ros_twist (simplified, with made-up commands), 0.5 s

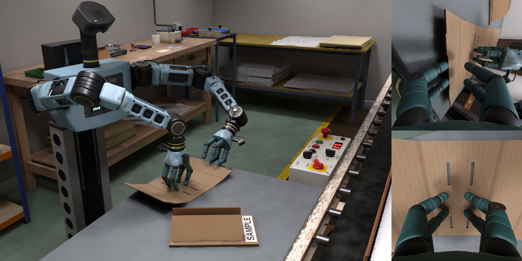R 496 0 18, 0 -1 -100, -1 100 -1, 28, tips 19 -22 131, 19 21 131, -19 21 131, -19 -24 131. L 496 187 40, 1 -81 -58, 0 -58 81, 28, tips 18 21 131, 19 -23 131, -19 -23 131, -19 21 131. Base. Camera 1392 -912 708, -62 70 -36, 76 66 -2

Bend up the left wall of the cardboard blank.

right_twist: {linear: {x: 0.000, y: 0.000, z: 0.000}, angular: {x: 0.00, y: 0.00, z: 0.00}}
right_gripper: {position: 0.035}
right_thumb: {thumb_x: -0.002, thumb_y: 0.003, thumb_z: 0.000}
right_index: {index_x: 0.000, index_y: 0.000, index_z: 0.000}
right_middle: {middle_x: 0.000, middle_y: 0.000, middle_z: 0.000}
right_ring: {ring_x: 0.000, ring_y: 0.006, ring_z: -0.001}
left_twist: {linear: {x: 0.000, y: -0.032, z: 0.077}, angular: {x: 0.18, y: 0.00, z: 0.01}}
left_gripper: {position: 0.026}
left_thumb: {thumb_x: 0.000, thumb_y: 0.000, thumb_z: 0.000}
left_index: {index_x: 0.000, index_y: 0.001, index_z: 0.002}
left_middle: {middle_x: 0.000, middle_y: 0.002, middle_z: 0.002}
left_ring: {ring_x: 0.000, ring_y: 0.000, ring_z: 0.000}
cmd_vel: {linear: {x: 0.000, y: 0.000}, angular: {z: 0.000}}
